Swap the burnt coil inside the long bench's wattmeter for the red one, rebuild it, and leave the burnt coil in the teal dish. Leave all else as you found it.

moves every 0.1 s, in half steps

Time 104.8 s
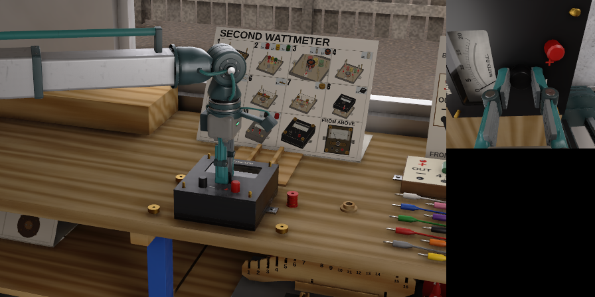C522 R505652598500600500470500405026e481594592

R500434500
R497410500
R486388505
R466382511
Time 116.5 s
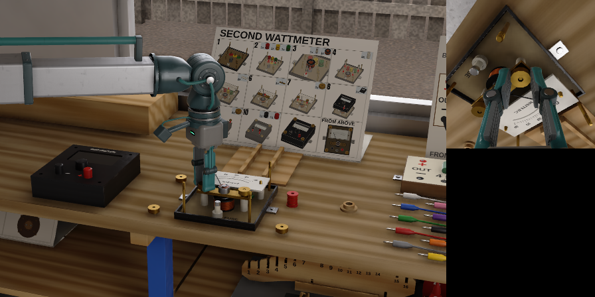C522 R495657601500600500450500587024e471599594

hold
hold
hold
hold
hold
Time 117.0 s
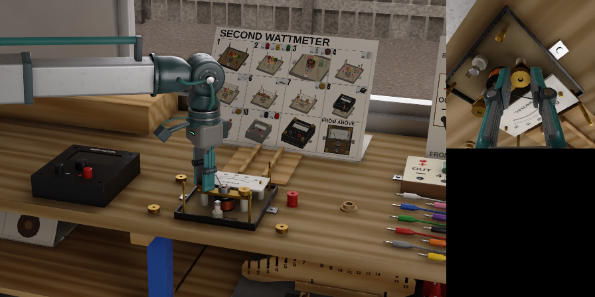C522 R495657601500600500450500587023e471599594

R500500500500450500500
R500500500500400500500
R500500500500360500500
R499500501500348500500
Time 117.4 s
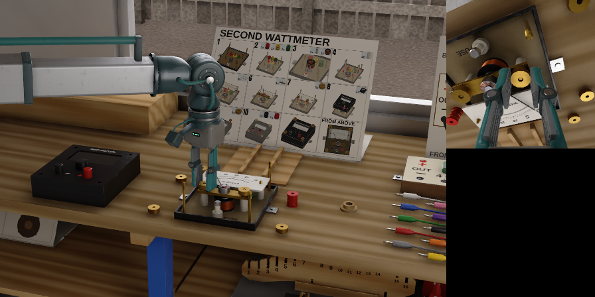C522 R495657601500600499413500548023e471599594

R499500501500344500500
R499500501501344501500
R500500500501344501500
R500500500501344501500
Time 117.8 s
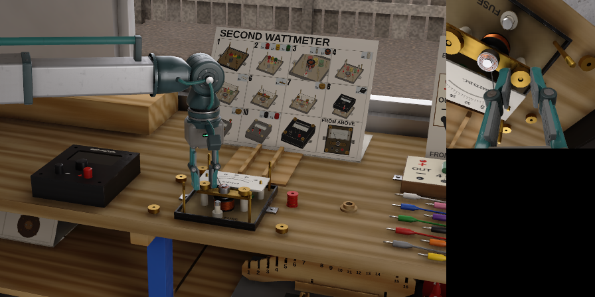C522 R495657601500600500407500462023e470599594

R500500500500344500500
R499500501500344500500
R499500501500344500500
R499500501499344501500
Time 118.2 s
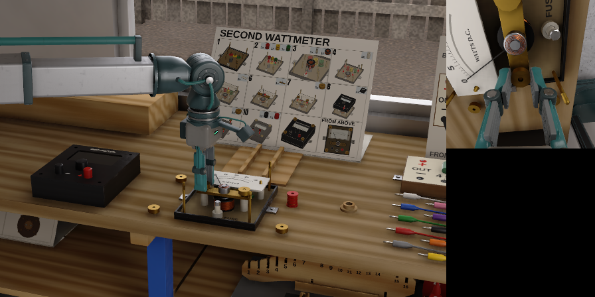C522 R495657601500600500472500404023e470599594

R499500501499342501500
R500500500499342501500
R500500500500342500500
R500500500500344500500
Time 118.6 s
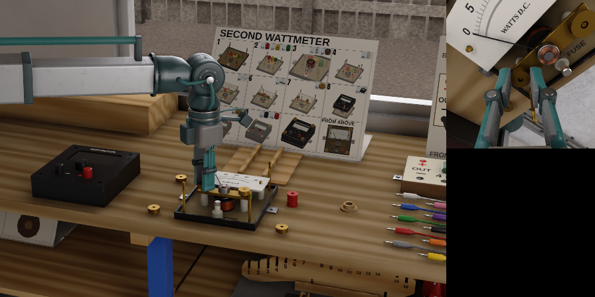C522 R495657601500600500558500418023e471599594

R499500501500344500500
R499500501500344500500
R499500501500344500500
R500500500500344500500
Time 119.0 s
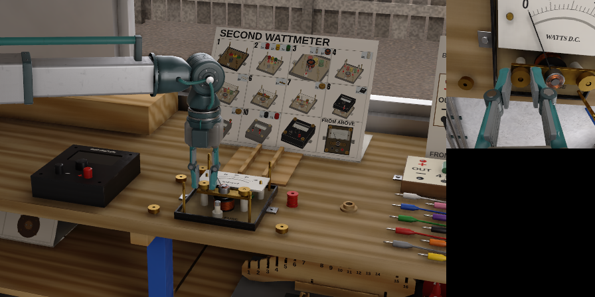C522 R495657601500600500600500494023e471599594

R500500500500344500500
R500500500500344500500
R500502500500344500500
R499502501500342500500
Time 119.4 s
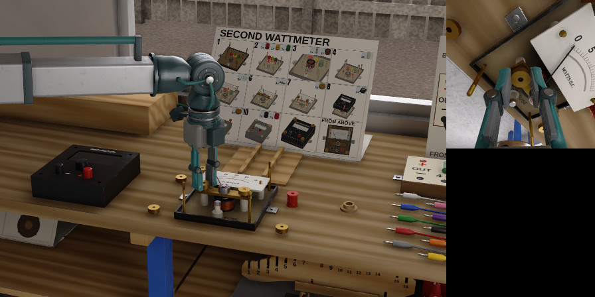C522 R495657601500600500567500574023e471599594

R499502501500342500500
R500502500500350500510
R500502500500390500507
R500502500500442500500
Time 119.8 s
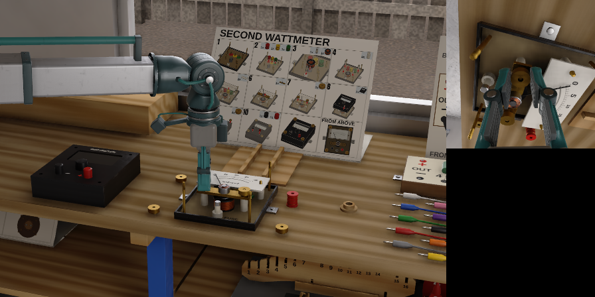C522 R494657601500600500497500600026e471599594

R500502500500522500500
R500500500500588500500
R500498500500634500500
R500500500500650500500
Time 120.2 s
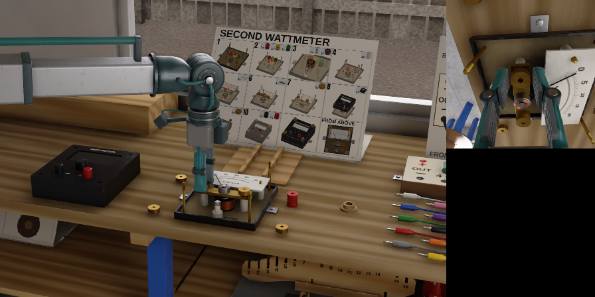C522 R494657601500600500542500591030e470599594

R500500500500656500500
R500500500500656500500
R500500500500656500500
R500500500500656500500
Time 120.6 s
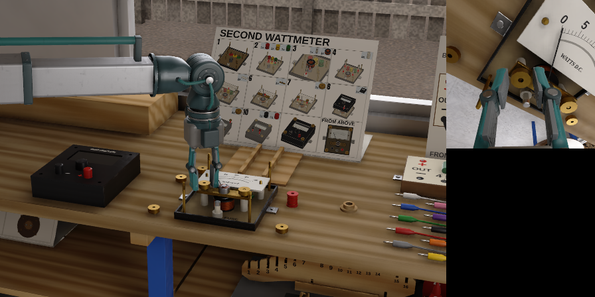C522 R494657601500600500594500535030e470599594

R500500500500656500500
R500500500500656500500
R500500500500656500500
R500500500500656500500
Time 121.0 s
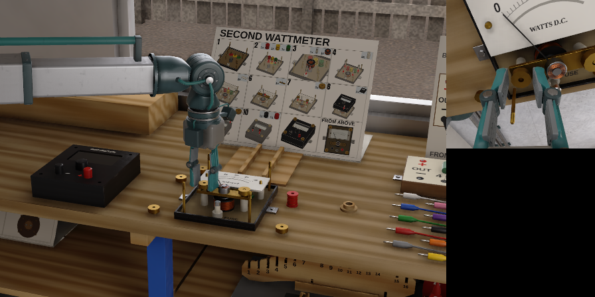C522 R494657601500600500580500440030e470599594

R500500500500658500500
R500500500500658500500
R500500500500656500500
R500500500500656500500
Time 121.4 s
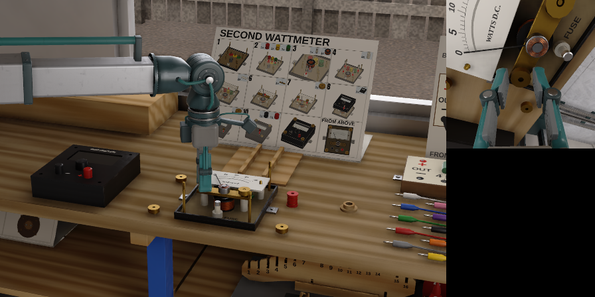C522 R494657601500600500502500400030e470599594

R500500500500656500500
R500500500500656500500
R500500500500656500500
R500500500500648500483
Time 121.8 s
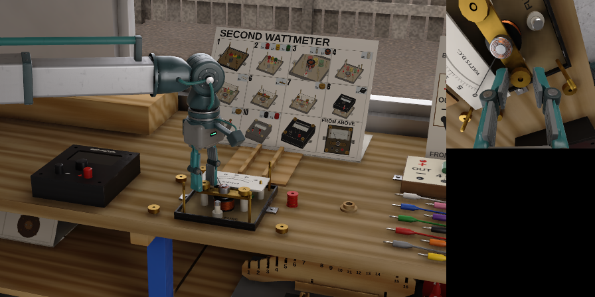C522 R494657601500600500431500428030e471599594

R500500500500610500500
R500500500500558500500
R500500500500478500500
R500500500500412500500
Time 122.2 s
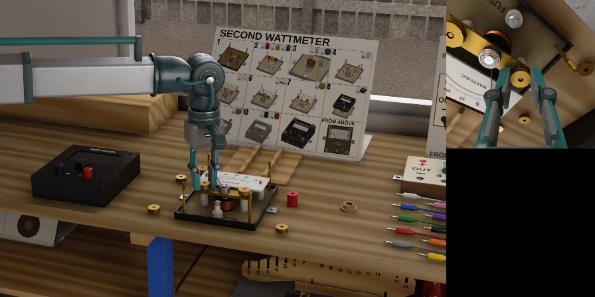C522 R495657601500600500410500457023e471599594

R500500500500368500500
R500500500500350500500
R500500500500346500500
R500500500500344500500
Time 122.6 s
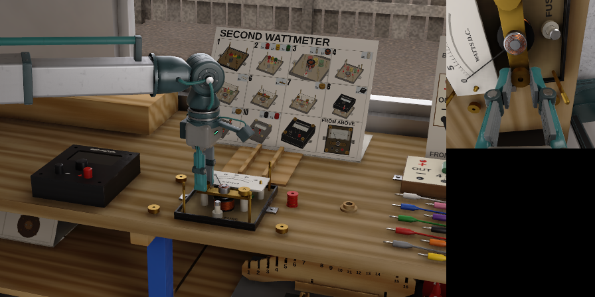C522 R494657601500600500472500404022e471599594

R500500500500344500500
R500500500500342500500
R500500500500342500500
R500500500500344500500
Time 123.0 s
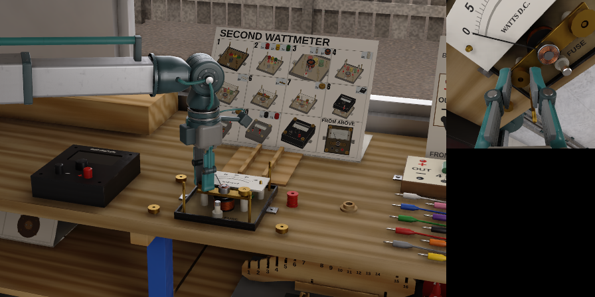C522 R494657601500600500558500418022e470599594

R500500500500344500500
R500500500500344500500
R499500501500344500500
R499500501499344501500
